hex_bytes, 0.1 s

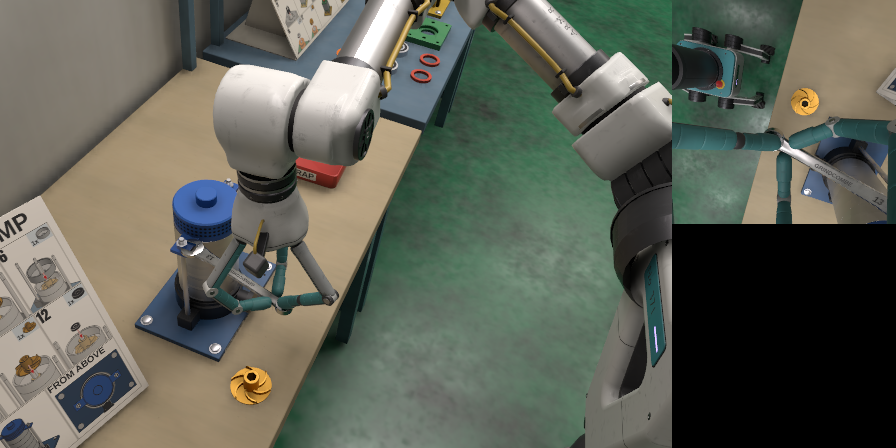R 3 630 453, 10 99 -7, -81 12 57, 10, tips 0 -10 166, 10 6 166, -10 6 166. Base. Camera 1573, 9 71 70, 99 -12 0

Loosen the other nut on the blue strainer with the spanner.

7F57C77E8800800800FFF80080080080C80D80B7E880E80D800800800
